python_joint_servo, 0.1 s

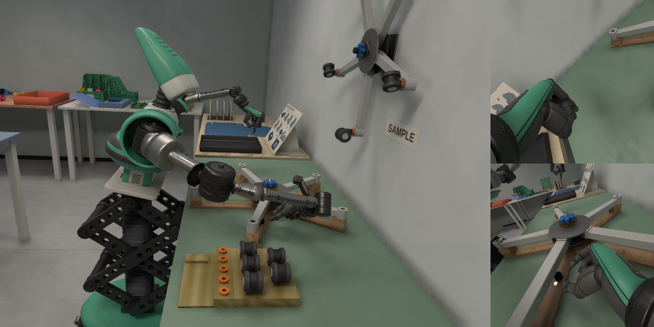R joints 85 45 -82 51 138 -100 -47, 502 -246 52, -71 26 -65, 34 94 0, 20, tips 15 22 124, 15 71 126, 6 44 74, -10 40 66, -21 39 59. L joints 88 95 -59 116 89 -69 17, 482 398 206, 0 0 -100, -99 10 0, 0, tips 21 -44 80, 18 -48 125, 6 -44 74, -10 -40 66, -22 -39 60. Torso joints 171. Base. Camera 280 -1312 590, 9 95 -31, 100 -8 6
right.servo_j([1.483, 0.777, -1.431, 0.892, 2.414, -1.741, -0.822])
right.gripper.move(0.020)
right.move_thumb(0.015, 0.022, 0.124)
right.move_index(0.015, 0.071, 0.126)
right.move_middle(0.006, 0.044, 0.074)
right.move_ring(-0.010, 0.040, 0.066)
right.move_little(-0.021, 0.039, 0.059)
left.servo_j([1.540, 1.666, -1.033, 2.019, 1.546, -1.197, 0.291])
left.gripper.move(0.000)
left.move_thumb(0.021, -0.044, 0.080)
left.move_index(0.018, -0.048, 0.125)
left.move_middle(0.006, -0.044, 0.074)
left.move_ring(-0.010, -0.040, 0.066)
left.move_little(-0.022, -0.039, 0.060)
torso.move(0.171)
base.move(0.000, 0.000, 0.000)

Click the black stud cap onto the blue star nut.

right.servo_j([1.474, 0.799, -1.429, 0.931, 2.414, -1.724, -0.815])
right.move_thumb(0.015, 0.022, 0.125)
left.move_thumb(0.021, -0.045, 0.080)
left.move_middle(0.007, -0.044, 0.074)
left.move_ring(-0.010, -0.040, 0.067)
left.move_little(-0.022, -0.038, 0.060)
